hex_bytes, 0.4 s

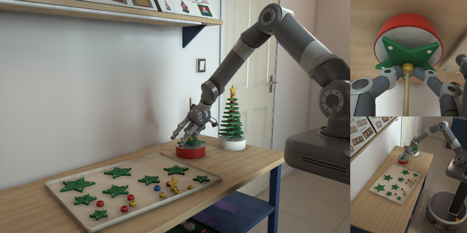R 75 383 1417, -33 88 34, -71 0 -71, 17, tips 0 -23 176, 30 94 176, 0 17 178, -30 95 176. Base. Camera 482, 0 20 98, 100 1 0

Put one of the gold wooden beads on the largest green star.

7F880680D800800800E438007828268008008008008BC840800800800800800800
